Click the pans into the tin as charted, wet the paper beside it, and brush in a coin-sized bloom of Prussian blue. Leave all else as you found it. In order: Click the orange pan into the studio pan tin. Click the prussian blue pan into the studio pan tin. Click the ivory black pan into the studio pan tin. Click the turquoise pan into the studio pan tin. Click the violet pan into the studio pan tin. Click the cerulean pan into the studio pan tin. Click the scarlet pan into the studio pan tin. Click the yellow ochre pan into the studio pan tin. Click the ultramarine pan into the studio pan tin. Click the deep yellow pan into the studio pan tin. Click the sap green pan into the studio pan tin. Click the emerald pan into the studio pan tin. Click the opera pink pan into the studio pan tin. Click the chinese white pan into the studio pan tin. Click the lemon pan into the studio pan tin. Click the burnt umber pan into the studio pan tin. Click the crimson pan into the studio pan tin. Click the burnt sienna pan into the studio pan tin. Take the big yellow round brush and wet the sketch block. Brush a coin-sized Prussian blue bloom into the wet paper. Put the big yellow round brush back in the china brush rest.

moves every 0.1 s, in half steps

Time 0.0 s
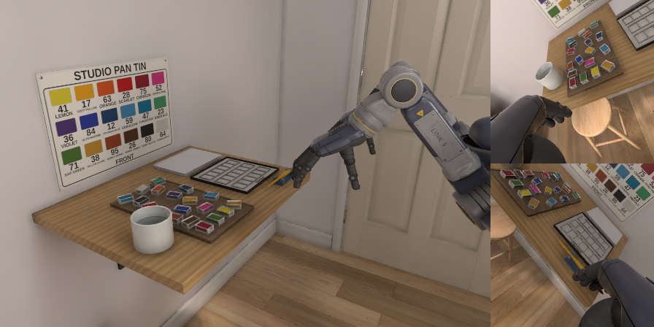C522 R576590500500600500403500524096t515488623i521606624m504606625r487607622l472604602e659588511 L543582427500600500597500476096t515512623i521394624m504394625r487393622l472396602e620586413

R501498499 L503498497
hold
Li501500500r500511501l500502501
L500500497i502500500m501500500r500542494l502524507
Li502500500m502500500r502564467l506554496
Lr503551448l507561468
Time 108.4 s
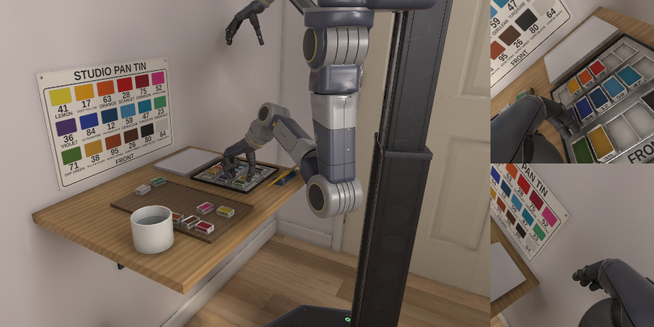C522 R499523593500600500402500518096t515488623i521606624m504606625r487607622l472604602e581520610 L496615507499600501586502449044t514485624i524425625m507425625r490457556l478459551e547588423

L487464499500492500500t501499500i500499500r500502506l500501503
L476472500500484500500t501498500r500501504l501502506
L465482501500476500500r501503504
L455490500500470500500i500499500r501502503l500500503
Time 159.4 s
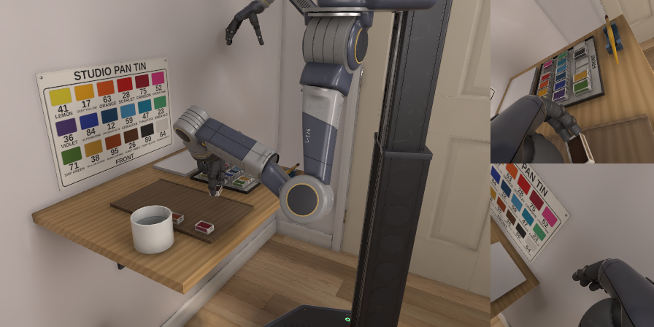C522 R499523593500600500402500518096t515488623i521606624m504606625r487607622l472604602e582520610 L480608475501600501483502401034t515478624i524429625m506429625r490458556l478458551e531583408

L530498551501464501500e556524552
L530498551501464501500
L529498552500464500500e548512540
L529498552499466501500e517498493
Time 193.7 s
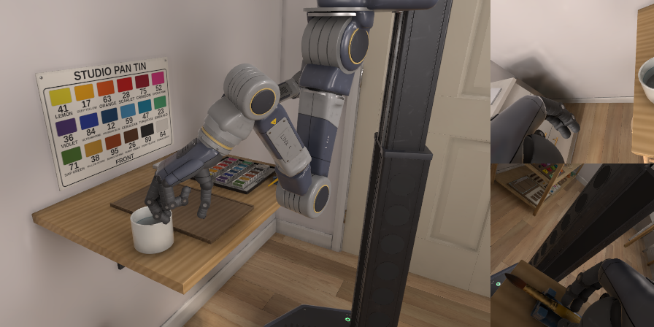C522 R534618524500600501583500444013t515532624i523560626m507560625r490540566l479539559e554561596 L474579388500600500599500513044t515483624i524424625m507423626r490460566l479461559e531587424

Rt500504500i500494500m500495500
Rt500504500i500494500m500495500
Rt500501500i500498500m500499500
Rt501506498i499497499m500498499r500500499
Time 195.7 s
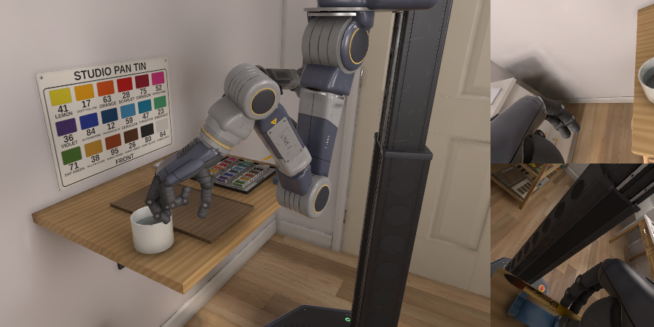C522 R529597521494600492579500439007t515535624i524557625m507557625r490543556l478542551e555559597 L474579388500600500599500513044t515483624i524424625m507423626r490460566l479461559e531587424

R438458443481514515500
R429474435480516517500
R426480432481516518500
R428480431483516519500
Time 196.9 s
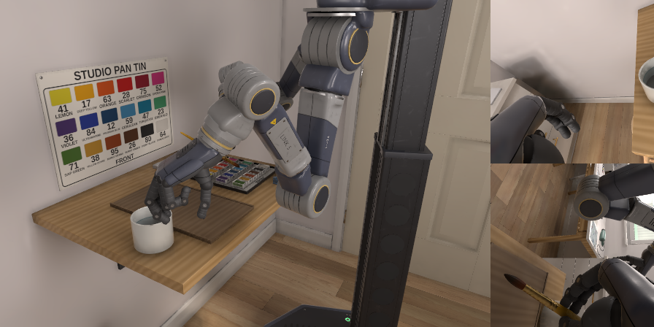C522 R480583475445577468551500414007t515535624i524557625m507557625r490543556l478542551e528570575 L474579388500600500599500513044t515483624i524424625m507423626r490460566l479461559e531587424

R434486423483520528500
R436488422485520529500
R438490422488518529500
R437490420488518529500
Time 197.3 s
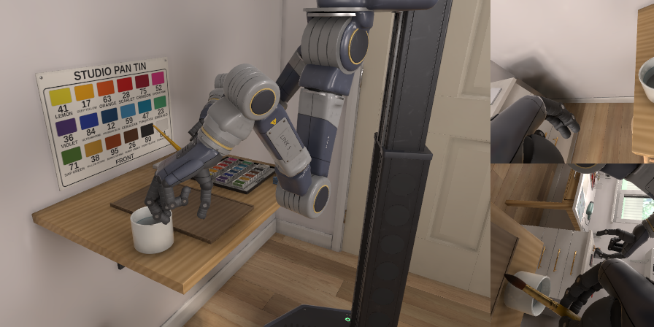C522 R464580458427561470538500407007t515535624i524557625m507557625r490543556l478542551e522572563 L474579388500600500599500513044t515483624i524424625m507423626r490460566l479461559e531587424

R438490419489520530500
R440492417489520530500
R442494417490516529500
R448498422494512522500
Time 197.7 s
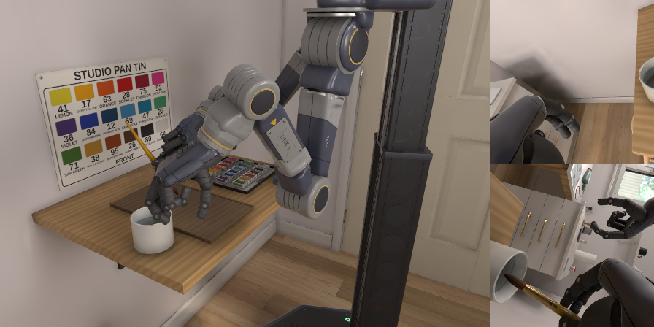C522 R450578440413543478525500403007t515535624i524557625m507557625r490543556l478542551e517573547 L474579388500600500599500513044t515483624i524424625m507423626r490460566l479461559e531587424

R453498435
R463498451
R474498469
R486500485
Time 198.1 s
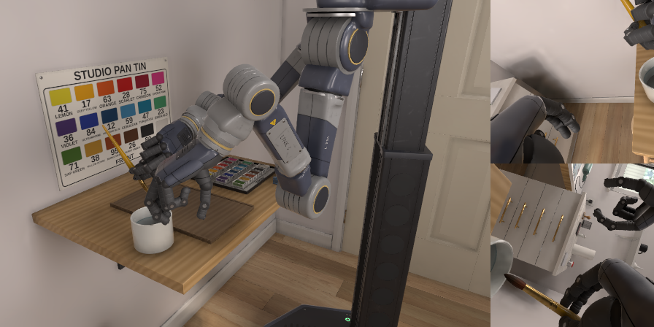C522 R442578430411541479523500403007t515535624i524557625m507557625r490543556l478542551e511569536 L474579388500600500599500513044t515483624i524424625m507423626r490460566l479461559e531587424

R497500495
hold
hold
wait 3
R503498503
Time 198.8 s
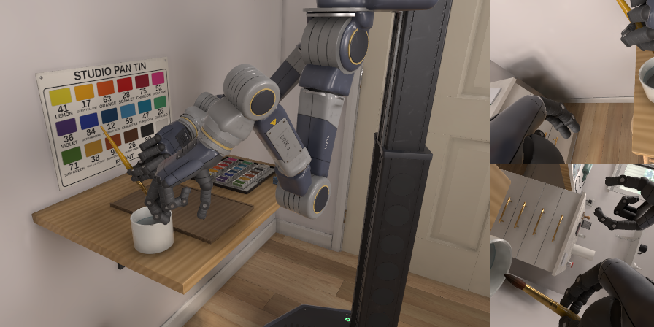C522 R442578430411541479524500403007t515535624i524557625m507557625r490543556l478542551e510568536 L474579388500600500599500513044t515483624i524424625m507423626r490460566l479461559e531587424

R504498504
Rt502513496
hold
R501498501
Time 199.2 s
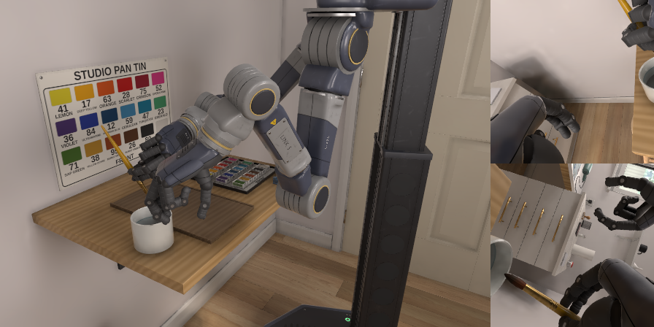C522 R442578430411541479524500403007t515535624i524557625m507557625r490543556l478542551e510568536 L474579388500600500599500513044t515483624i524424625m507423626r490460566l479461559e531587424

R501500501
R501510501
R503524503
R504546501
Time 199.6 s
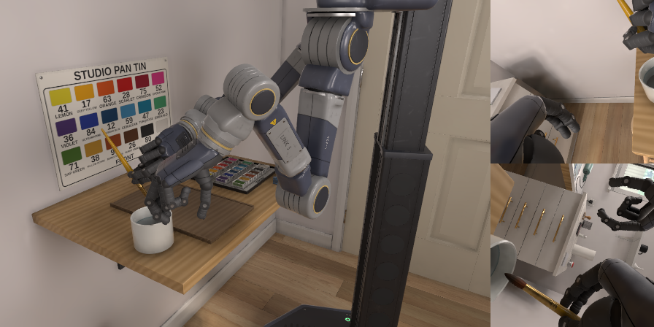C522 R442581430411541479523500403007t515535624i524557625m507557625r490543556l478542551e511569536 L474579388500600500599500513044t515483624i524424625m507423626r490460566l479461559e531587424

R504562501
R503562503
R503552503
R501534501
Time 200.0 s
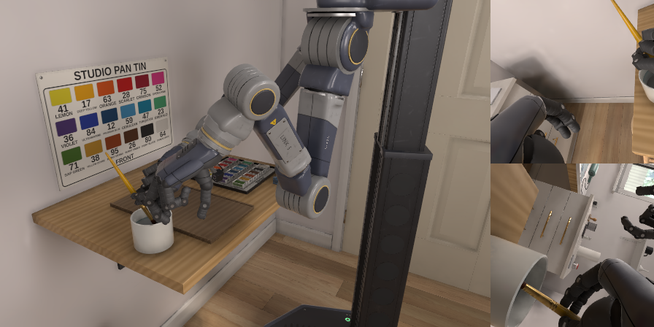C522 R442594430411541479523500403007t515535624i524557625m507557625r490543556l478542551e515572535 L474579388500600500599500513044t515483624i524424625m507423626r490460566l479461559e531587424

R501514501
R501492501
R504474501
R503450503
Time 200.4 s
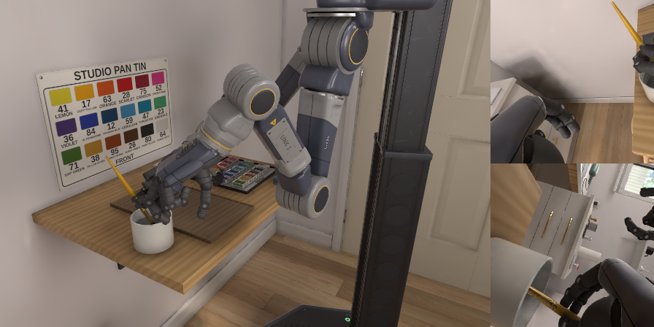C522 R442593430411541478524500403007t515535624i524557625m507557625r490543556l478542551e515572535 L474579388500600500599500513044t515483624i524424625m507423626r490460566l479461559e531587424

R502434504
R500424518
R500426540
R499458571500500497500
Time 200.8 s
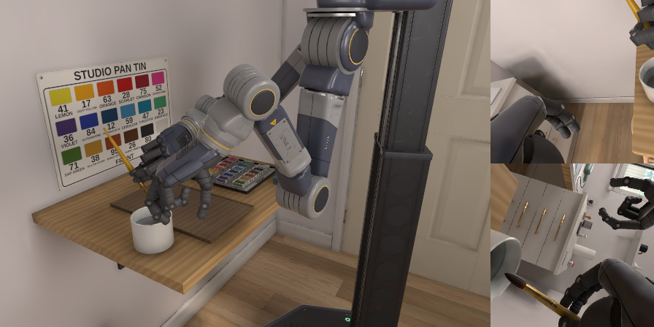C522 R442580433411541479524500403007t515535624i524557625m507557625r490543556l478542551e511569540 L474579388500600500599500513044t515483624i524424625m507423626r490460566l479461559e531587424

R499490595501500496500
R497506606502500494500
R495510608
R495510608501500496500
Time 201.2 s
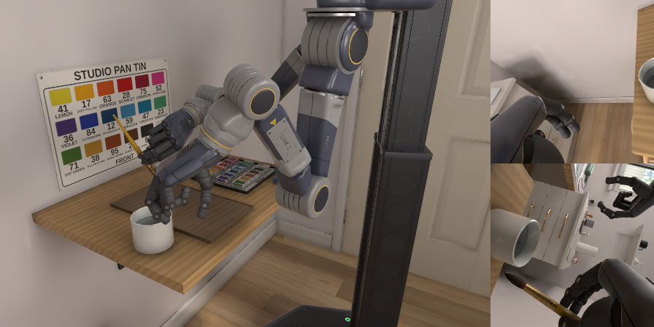C522 R441578456413544479524500403007t515535624i524557625m507557625r490543556l478542551e515569557 L474579388500600500599500513044t515483624i524424625m507423626r490460566l479461559e531587424

R497510606501500493500
R495508608
R497510609501500496500
R496510611502500494500
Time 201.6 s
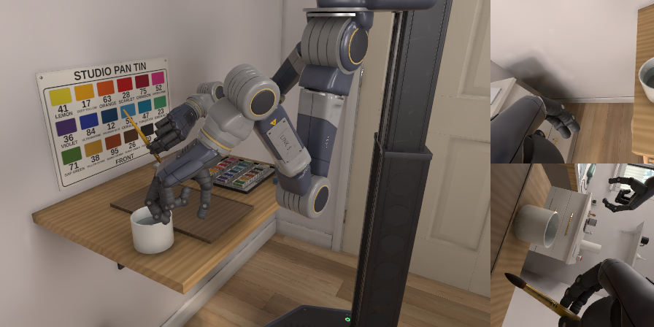C522 R440580479414547479524500403007t515535624i524557625m507557625r490543556l478542551e522565576 L474579388500600500599500513044t515483624i524424625m507423626r490460566l479461559e531587424

R495508608502502494500
R495510608500502494500
R495510608500500494500
R494508609502500494500
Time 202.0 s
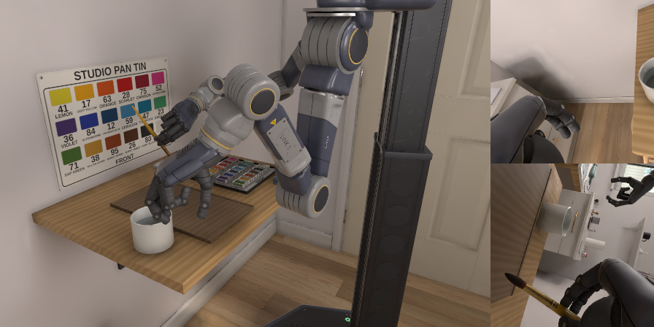C522 R439583503416551479524499403007t515535624i524557625m507557625r490543556l478542551e532561588 L474579388500600500599500513044t515483624i524424625m507423626r490460566l479461559e531587424

R495508608502500494500
R497510606501500496500e538500517
R495510605501500496500e531496517
R494510607502502494500e524494516
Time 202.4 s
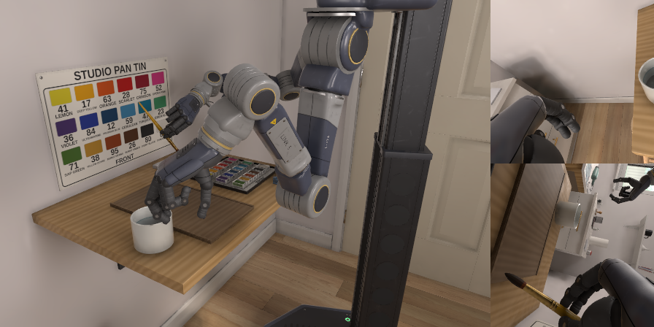C522 R438585526418554479524500403007t515535624i524557625m507557625r490543556l478542551e541561592 L474579388500600500599500513044t515483624i524424625m507423626r490460566l479461559e531587424

R497510606502502494500e518492513
R497510606501500496500e512488513
R496512601501500496500e504488511
R499526577e500498503
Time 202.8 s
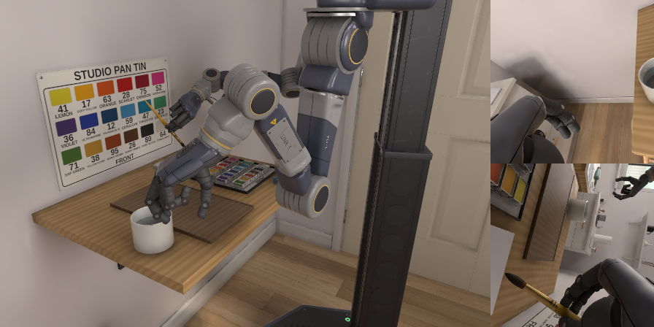C522 R437588549420557480524500403007t515535624i524557625m507557625r490543556l478542551e544559595 L474579388500600500599500513044t515483624i524424625m507423626r490460566l479461559e531587424

R501542547e500508494
R501542520 L501500499
R502528504
R501514499
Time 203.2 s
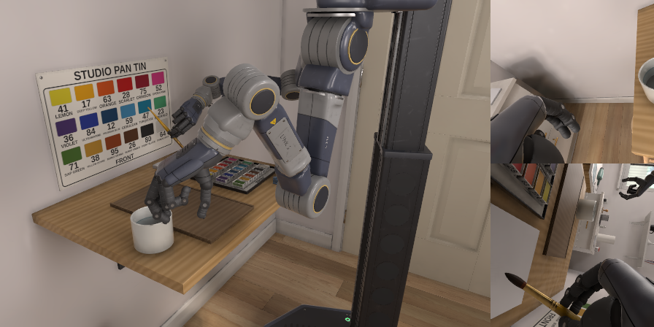C522 R436595556420557480524500403007t515535624i524557625m507557625r490543556l478542551e544561593 L474579388500600500599500513044t515483624i524424625m507423626r490460566l479461559e531587424

hold
hold
R503498500
hold
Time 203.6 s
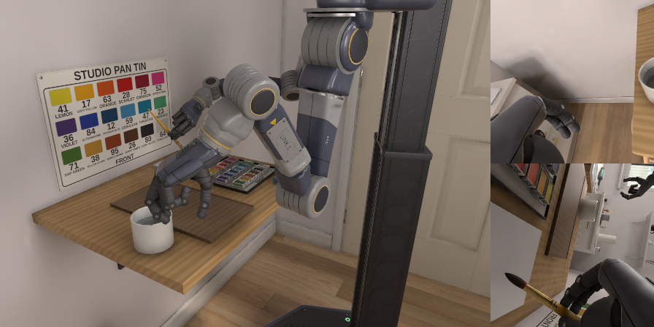C522 R436596556420557480524500403007t515535624i524557625m507557625r490543556l478542551e544561593 L474579388500600500599500513044t515483624i524424625m507423626r490460566l479461559e531587424

hold
hold
R503498497
hold
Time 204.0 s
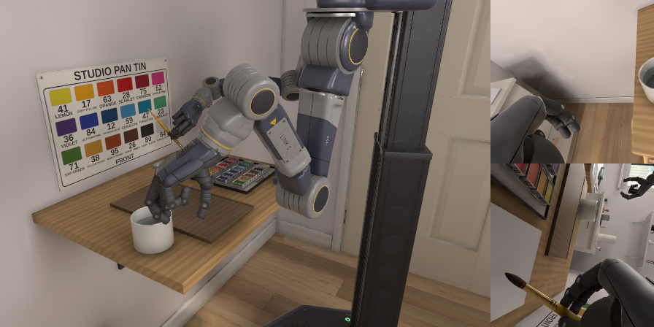C522 R436596556420557481524500403007t515535624i524557625m507557625r490543556l478542551e544561593 L474579388500600500599500513044t515483624i524424625m507423626r490460566l479461559e531587424

R501498499
hold
hold
R501512501
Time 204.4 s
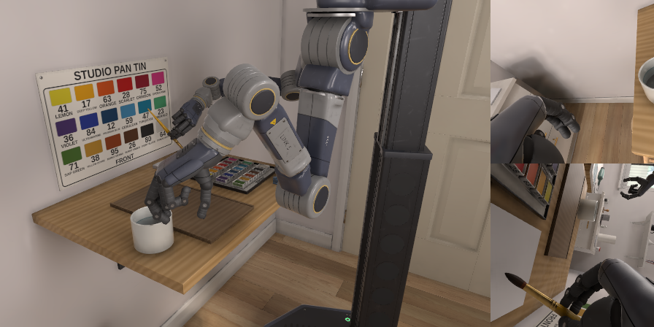C522 R436596556420557481524500403007t515535624i524557625m507557625r490543556l478542551e544561593 L474579388500600500599500513044t515483624i524424625m507423626r490460566l479461559e531587424

R501524501
R503526500
R504520501
R503510503
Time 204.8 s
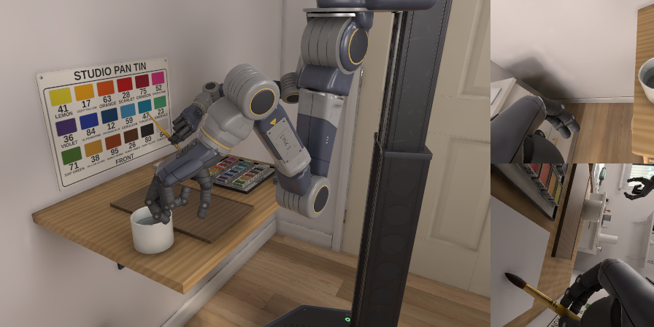C522 R436602556420557481524500403007t515535624i524556625m507557625r490543556l478542551e544564591 L474579388500600500599500513044t515483624i524424625m507423626r490460566l479461559e531587424

R502502504
R499498504
R495498503
R493498499
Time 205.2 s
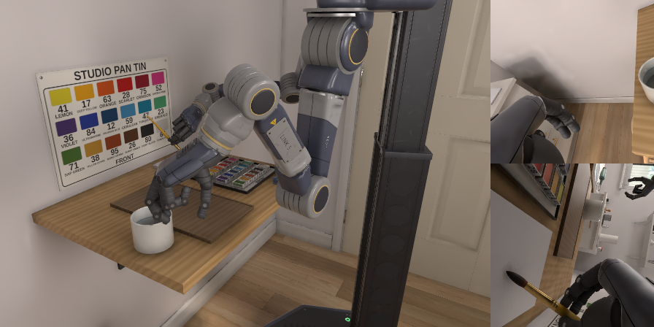C522 R436602557420557481524500403007t515535624i524556625m507557625r490543556l478542551e543563591 L474579388500600500599500513044t515483624i524424625m507423626r490460566l479461559e531587424

R495500493
R499498489
R503498487
R509498487
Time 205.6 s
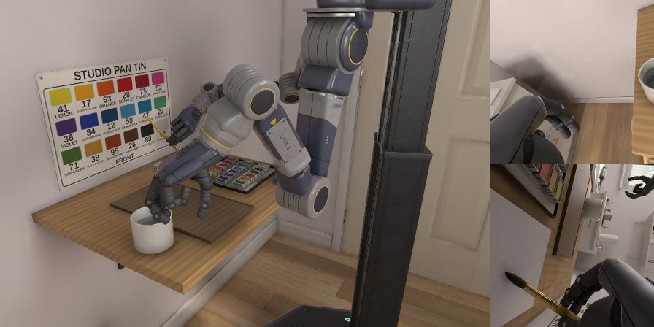C522 R435602555420557481524500403007t515535624i523556625m507557625r490543556l478542551e543564591 L474579388500600500599500513044t515483624i524424625m507423626r490460566l479461559e531587424

R512500489e507498504
R514500496
R516498503
R515498510
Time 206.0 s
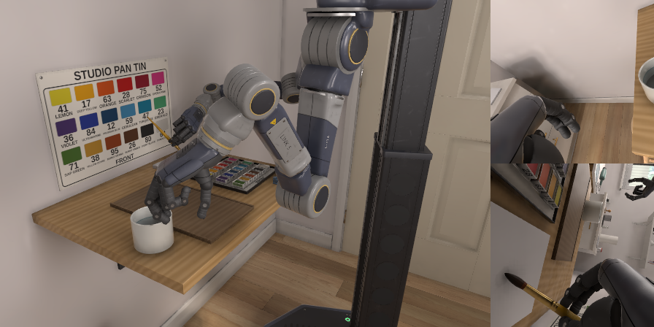C522 R437602554420557481523500403007t515535624i523556625m507557625r490543556l478542551e545564591 L474579388500600500599500513044t515483624i524424625m507423626r490460566l479461559e531587424

R508498518
R498500520
R491498516
R488498508
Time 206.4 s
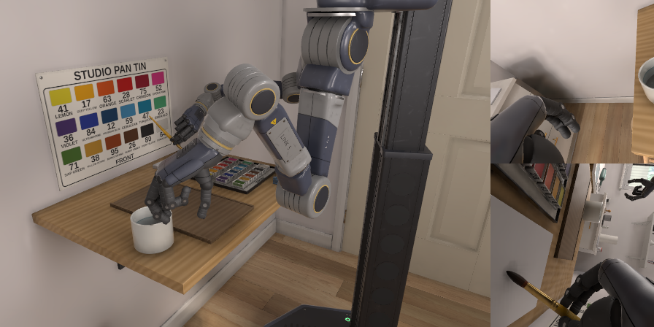C522 R437602558420557481524500403007t515535624i523556625m507557625r490543556l478542551e545563592 L474579388500600500599500513044t515483624i524424625m507423626r490460566l479461559e531587424

R484498500
R487498494
R491500486
R497500482t500513496m499493496
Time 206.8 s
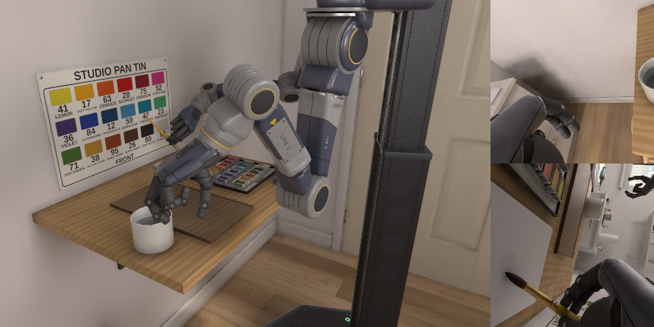C522 R434602557420557481524500403007t515535624i523556625m507557625r490543556l478542551e542563591 L474579388500600500599500513044t515483624i524424625m507423626r490460566l479461559e531587424

R506498478
R513498482
R516498490
R518498500t502514496i499494498
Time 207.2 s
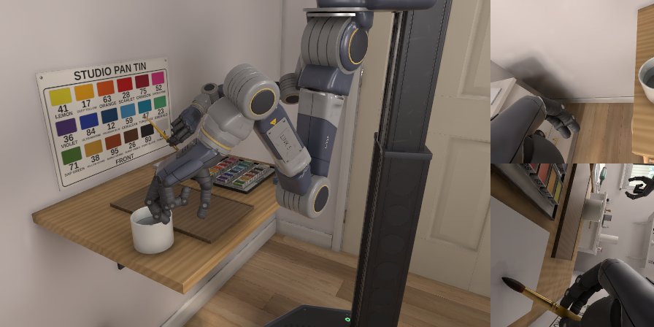C522 R436602553420557481524500403007t514534624i523555625m506557625r490543556l478542551e544564591 L474579388500600500599500513044t515483624i524424625m507423626r490460566l479461559e531587424

R517500505e513498506
R513500512
R507498517
R495498514
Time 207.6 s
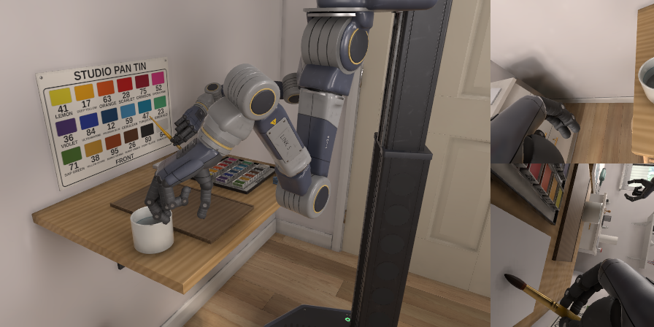C522 R438602556420557481523500403007t515535624i524556625m506557625r490543556l478542551e546564592 L474579388500600500599500513044t515483624i524424625m507423626r490460566l479461559e531587424

R489498506
R493490502
R500476500
R507458495
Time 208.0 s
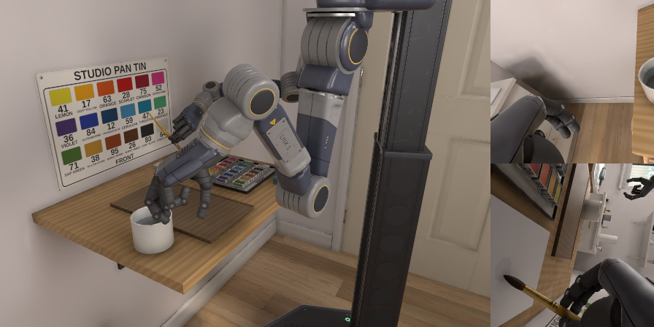C522 R436600557420557481524500403007t515535624i524556625m506557624r490543556l478542551e544562592 L474579388500600500599500513044t515483624i524424625m507423626r490460566l479461559e531587424

R516450488
R539466471e533498511
R564490452e557512502
R576502441e566522492
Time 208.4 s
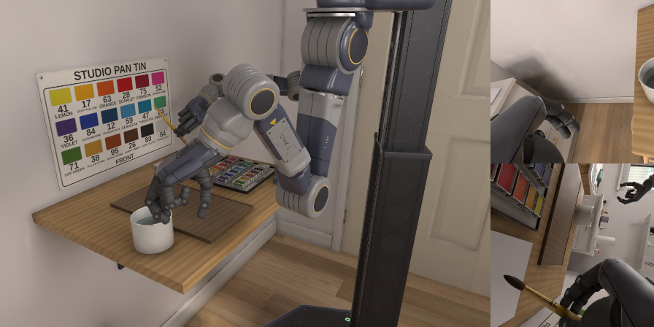C522 R444593551420557481523500403007t515535624i524556625m506557624r490543556l478542551e552563594 L474579388500600500599500513044t515483624i524424625m507423626r490460566l479461559e531587424

R577502440
R576504441
R574504443e563516481
R574504443e560510484
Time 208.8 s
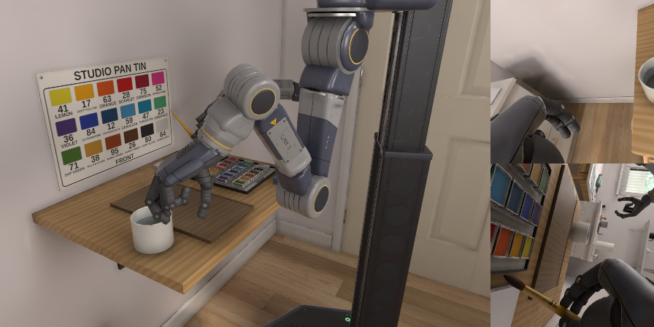C522 R461594538420557481523500403007t515535624i524556625m506557624r490543556l478542551e567568590 L474579388500600500599500513044t515483624i524424625m507423626r490460566l479461559e531587424

R574504443e558506482
R565504448
R553504458t502514496m499494498
R538502472e524490503
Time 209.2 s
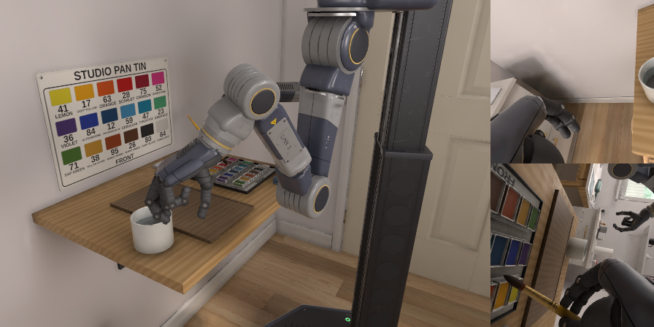C522 R475595527420557481523500403007t515535624i524556625m506557625r490543556l478542551e579569586 L474579388500600500599500513044t515483624i524424625m507423626r490460566l479461559e531587424

R524500481e511486512
R514500491
hold
hold
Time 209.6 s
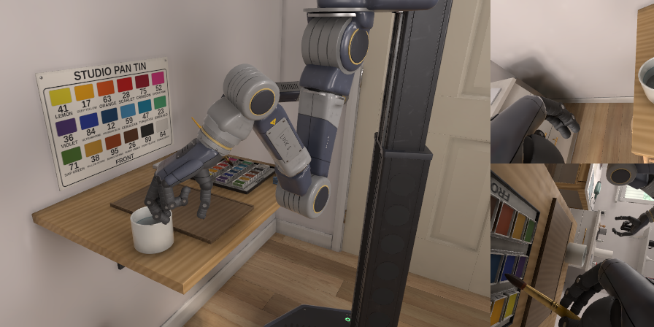C522 R478595524420557481523500403007t515535624i524556625m506557625r490543556l478542551e581567588 L474579388500600500599500513044t515483624i524424625m507423626r490460566l479461559e531587424

R501500501
R501502501
R501512499
R501522496e495494506
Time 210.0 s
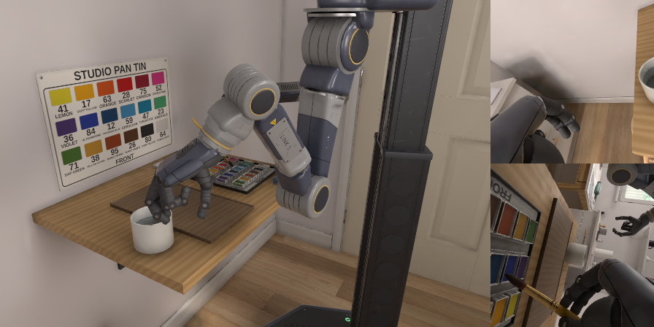C522 R478596524420557481524500403007t515535624i524556625m506557625r490543556l478542551e581567587 L474579388500600500599500513044t515483624i524424625m507423626r490460566l479461559e531587424

R501522496e492488515
R501520499e492490512
R495512506
R491502508
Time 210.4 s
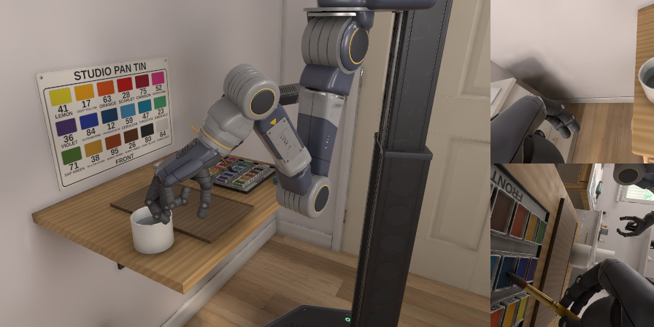C522 R477601524420557481523500403007t515535624i524556625m505557625r490543556l478542551e580565590 L474579388500600500599500513044t515483624i524424625m507423626r490460566l479461559e531587424

R500498500
R512498492
R519498490e509490508
R518500492e504486514
